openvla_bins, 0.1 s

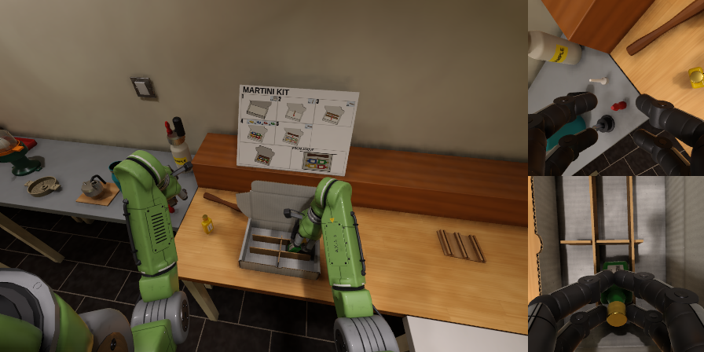R 114 210 749, -23 65 73, 17 -71 68, 0, tips 18 -8 146, 18 5 146, -18 15 146, -18 -15 146. L -283 36 715, -11 16 98, 53 84 -8, 33, tips 18 25 147, 18 -25 147, -18 -25 147, -18 25 146. Base. Camera 1628, 0 -69 -72

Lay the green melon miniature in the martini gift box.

131 130 129 130 120 136 0 128 128 128 128 128 128 128 128 128 128 128 128 128 128 128 128 128 128 68 128 128 128 128 128 128 128 128 128 128 128 128 128 128 128
